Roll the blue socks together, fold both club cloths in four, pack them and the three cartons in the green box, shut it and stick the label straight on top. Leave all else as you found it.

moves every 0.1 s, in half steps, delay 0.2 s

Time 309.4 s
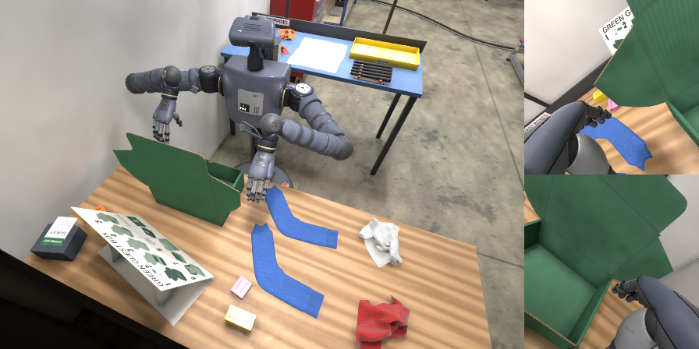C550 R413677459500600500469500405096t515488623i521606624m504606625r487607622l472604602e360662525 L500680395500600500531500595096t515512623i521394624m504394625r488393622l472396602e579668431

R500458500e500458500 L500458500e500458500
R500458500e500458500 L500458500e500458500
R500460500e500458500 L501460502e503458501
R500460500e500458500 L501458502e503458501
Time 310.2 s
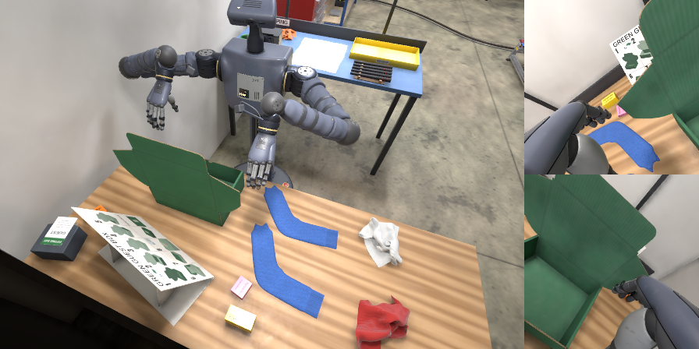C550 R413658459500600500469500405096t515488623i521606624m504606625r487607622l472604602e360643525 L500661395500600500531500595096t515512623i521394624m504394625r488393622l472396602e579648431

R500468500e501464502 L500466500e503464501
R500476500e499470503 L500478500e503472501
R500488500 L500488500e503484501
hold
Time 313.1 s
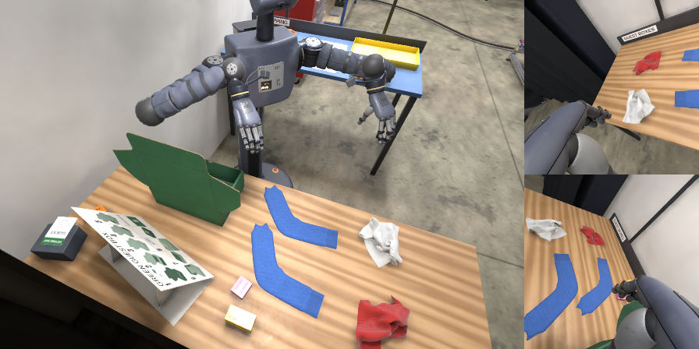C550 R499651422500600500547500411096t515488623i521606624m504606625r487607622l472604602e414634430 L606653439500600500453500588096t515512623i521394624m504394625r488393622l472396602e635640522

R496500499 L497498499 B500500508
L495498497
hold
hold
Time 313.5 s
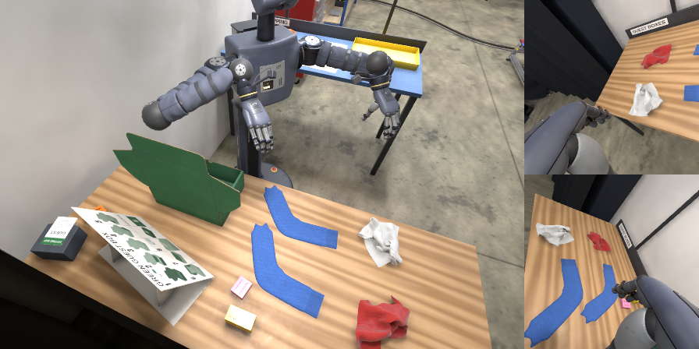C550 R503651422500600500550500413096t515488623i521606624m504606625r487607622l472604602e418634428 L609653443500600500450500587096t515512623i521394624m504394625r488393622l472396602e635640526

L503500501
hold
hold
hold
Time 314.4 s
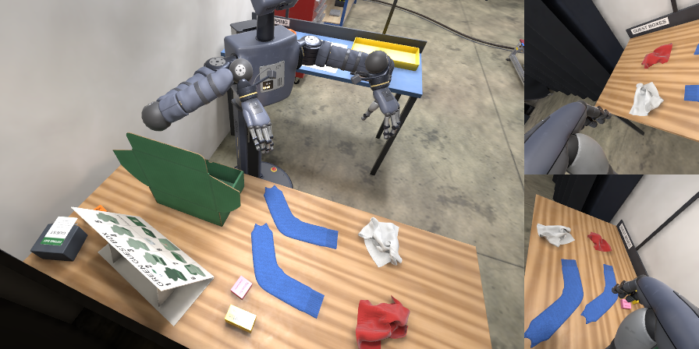C550 R505651422500600500552500414096t515488623i521606624m504606625r487607622l472604602e422634425 L611653445500600500448500585096t515512623i521394624m504394625r488393622l472396602e635640531

R505500503 L503500503 B500500561
B500500568
L501500502 B500500571
R501498502 B500500572
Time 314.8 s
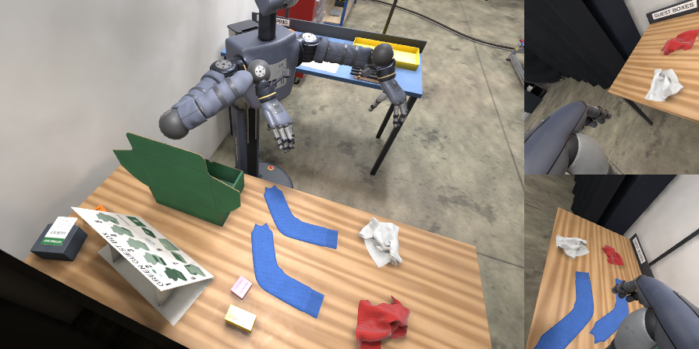C550 R526651425500600500565500424096t515488623i521606624m504606625r487607622l472604602e445635412 L626653465500600500435500576096t515512623i521394624m504394625r488393622l472396602e635640556

B500500570
B500500565
B500500557
R497500499 B500500547
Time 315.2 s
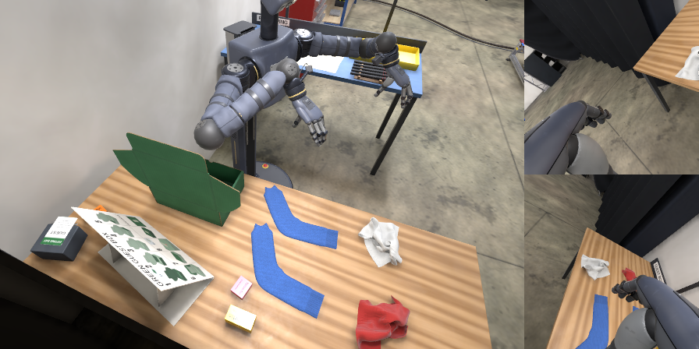C550 R551651433500600500580500440096t515488623i521606624m504606625r487607622l472604602e474634403 L640653495500600500420500560096t515512623i521394624m504394625r488393622l472396602e629640585

B500500535
L497498497 B500500522
R497500497
L499500496 B505500501
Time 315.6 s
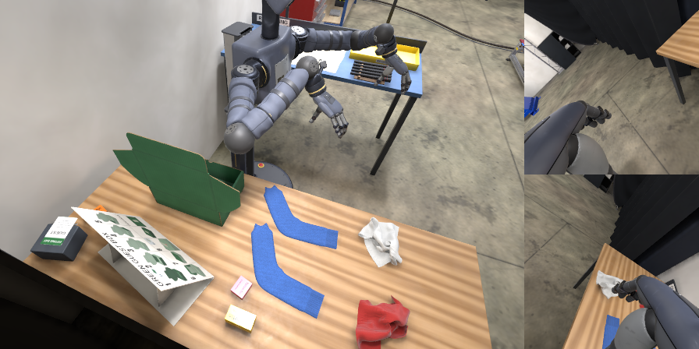C550 R564651440500600500587500451096t515488623i521606624m504606625r487607622l472604602e488634402 L644653512500600500413500549096t515512623i521394624m504394625r488393622l472396602e624640598

L499500496 B513500499
B522500499
B530500500
B537500500
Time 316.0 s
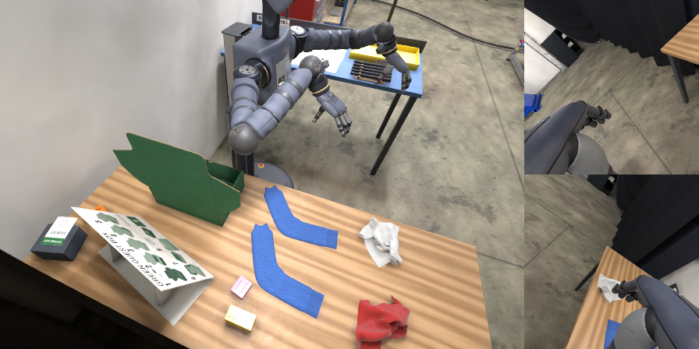C550 R567650439500600500588500452096t515488623i521606624m504606625r487607622l472604602e494634399 L647653513500600500412500548096t515512623i521394624m504394625r488393622l472396602e628640596

B544500500
B551500500
B556500501
B561500501
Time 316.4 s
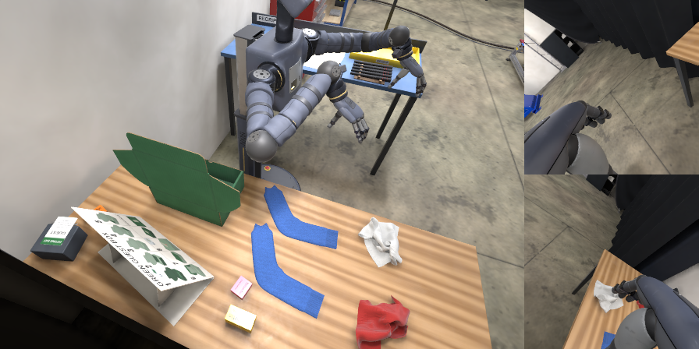C550 R584650431500600500588500452096t515488623i521606624m504606625r487607622l472604602e511634390 L663653504500600500412500548096t515512623i521394624m504394625r488393622l472396602e645640587

B565500500
B567500500
B568500501
B569500501
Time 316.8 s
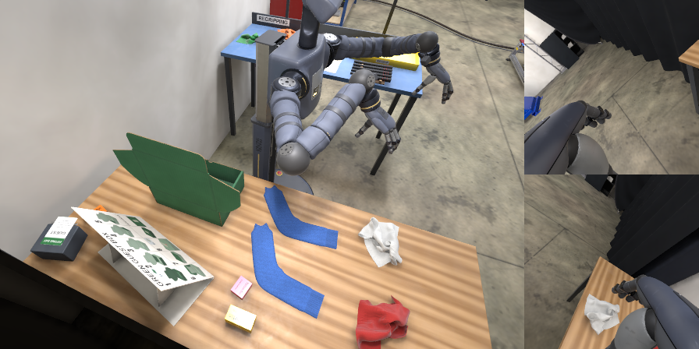C550 R608651418500600500588500452096t515488623i521606624m504606625r487607622l472604602e536634376 L688653491500600500412500548096t515512623i521394624m504394625r488393622l472396602e669640574

B569500501
R500500500 B567500500
B564500500
B560500501
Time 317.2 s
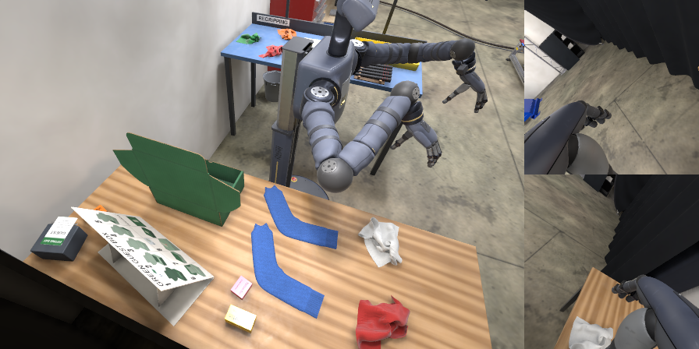C550 R635651403500600500588500452096t515488623i521606624m504606625r487607622l472604602e563634362 L715653477500600500412500547096t515512623i521394624m504394625r488393622l472396602e696640560

B555500501
B550500500
B544500500
B536500500
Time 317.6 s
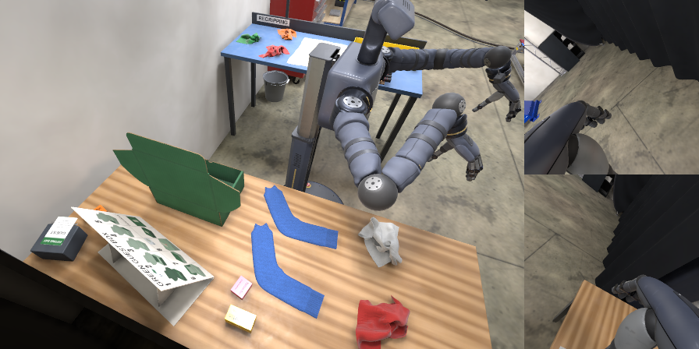C550 R659651391500600500588500452096t515488623i521606624m504606625r487607622l472604602e585634350 L738653464500600500412500547096t515512623i521394624m504394625r488393622l472396602e718640548

B528500500
B520500500
B512500500
hold
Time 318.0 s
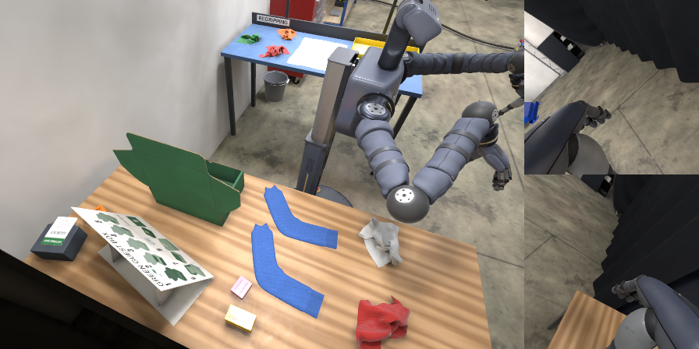C550 R672651384500600500588500452096t515488623i521606624m504606625r487607622l472604602e597634343 L751654457500600500412500547096t515512623i521394624m504394625r488393622l472396602e729640542

B500500495
B499500488
B500500480
B500500472
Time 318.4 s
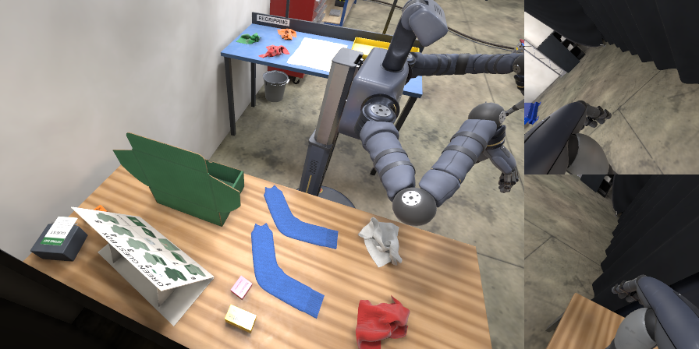C550 R672651383500600500587500452096t515488623i521606624m504606625r487607622l472604602e595634343 L752653455500600500412500548096t515512623i521394624m504394625r488393622l472396602e731640539

L501500496 B500500465
R497500499 B500500459
L497498499 B500500453
B500500446
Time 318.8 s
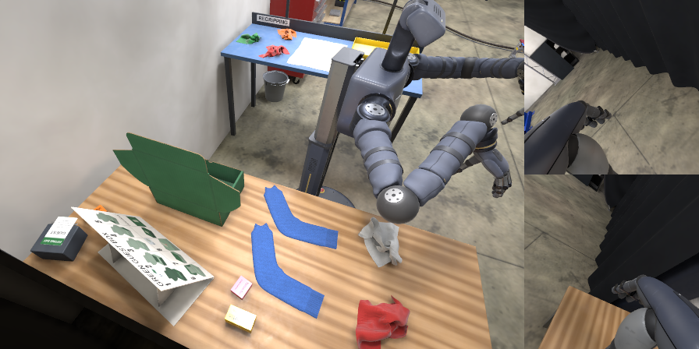C550 R663651377500600500583500444096t515488623i521606624m504606625r487607622l472604602e581634345 L749653442500600500417500556096t515512623i521394624m504394625r488393622l472396602e736640526

R497500499 B500500441
B500500436
B500500432
B500500428
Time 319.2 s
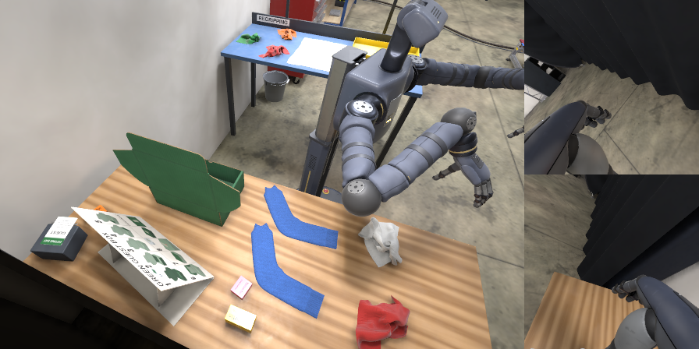C550 R646651370500600500574500432096t515488623i521606624m504606625r487607622l472604602e563634350 L741653422500600500426500568096t515512623i521394624m504394625r488393622l472396602e741640509

B500500424
L498500501 B500500421
L497500499 B500500420
B500500419
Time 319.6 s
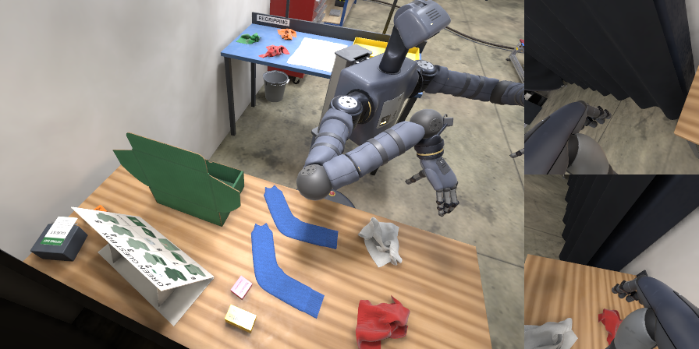C550 R617651364500600500554500416096t515488623i521606624m504606625r487607622l472604602e527634368 L721653390500600500445500584096t515512623i521394624m504394625r488393622l472396602e743640471

B500500418
B500500418
B500500418
B500500420
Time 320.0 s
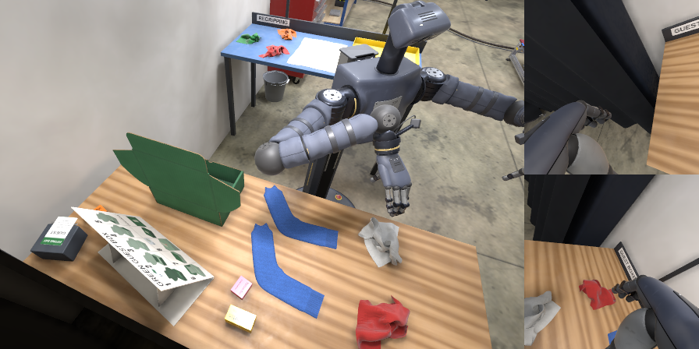C550 R586651365500600500532500405096t515488623i521606624m504606625r487607622l472604602e501634391 L694653364500600500468500595096t515512623i521394624m504394625r488393622l472396602e735640437

B500500422
B500500425
B500500429
B500500433
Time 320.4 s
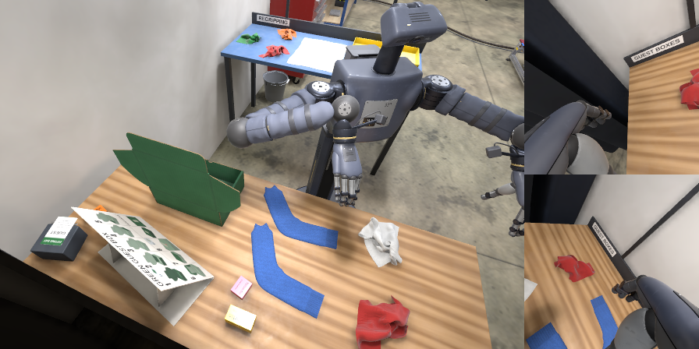C550 R561651373500600500511500401096t515488623i521606624m504606625r487607622l472604602e486634412 L667653349500600500489500599096t515512623i521394624m504394625r488393622l472396602e724640414

L503500501 B500500438
B500500443
B500500449
B500500455
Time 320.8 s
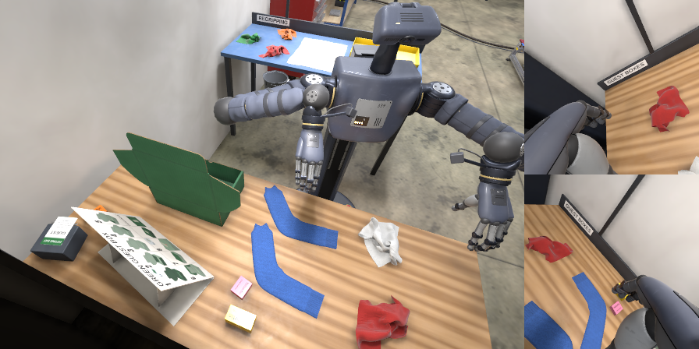C550 R537651386500600500487500401096t515488623i521606624m504606625r487607622l472604602e472634445 L634653339500600500512500599096t515512623i521394624m504394625r488393622l472396602e704640387

B500500462
R502500499 B500500468
L504500501 B500500475
B500500483
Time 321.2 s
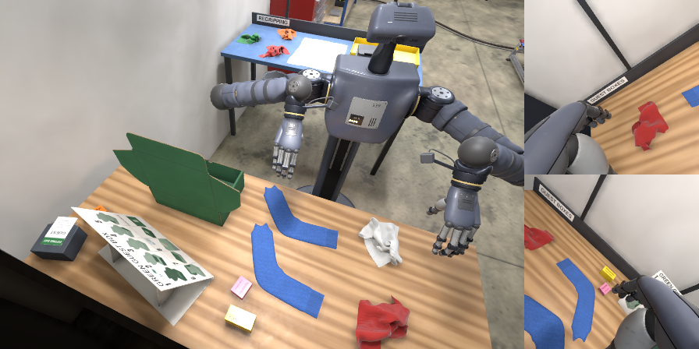C550 R525651396500600500474500403096t515488623i521606624m504606625r487607622l472604602e468635462 L615653336500600500525500597096t515512623i521394624m504394625r488393622l472396602e691640376

R504498499 B500500491
hold
L502500499
R500500500
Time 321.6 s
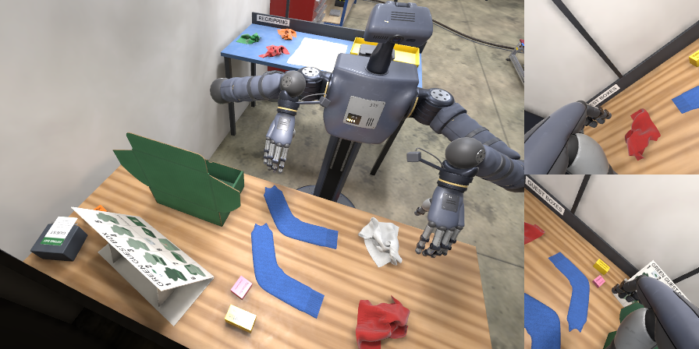C550 R521651400500600500470500405096t515488623i521606624m504606625r487607622l472604602e468634466 L608653336500600500530500595096t515512623i521394624m504394625r488393622l472396602e688640374

hold
hold
R497516497500498500500t500506501i500494501m500493500r500493500l500495503 L488514495t500494501i500506501m500507500r500507500l500505503
R494534489500494500500t500512501i500488501m500488500r500488500l500491505 L474534492500502500500t500489501i500512501m500512500r500512500l500509505
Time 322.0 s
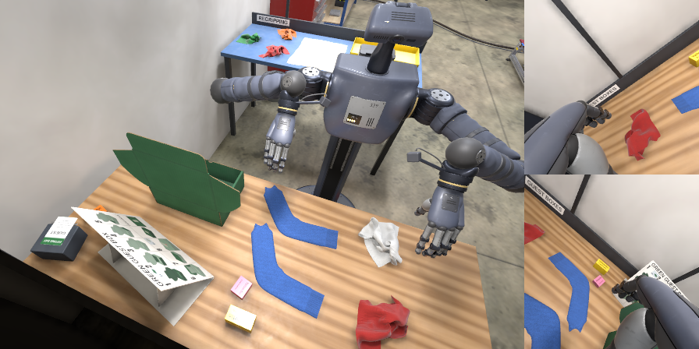C550 R521651400500600500470500405096t515488623i521606624m504606625r487607622l472604602e468634466 L609653336500600500530500595096t515512623i521394624m504394625r488393622l472396602e688640374

R488554483500492500500t500511501i500487501m500488500r500488500 L458552486500504500500t500489501i500513501m500512500r500512500
R485568480500490500500t500513500i500488500m500488500r500488500l501490504 L445564480500504500500t500487500i500512500m500512500r500512500l501510504
R484574478500490500500t500512500i500489500m500488500r500488500l501490503 L441570479500504500500t500488500i500511500m500512500r500512500l501510503
R484572478498490501500t500512500i500489500m500488500r500488500l500491502 L441572481500504500500t500488500i500511500m500512500r500512500l500509502
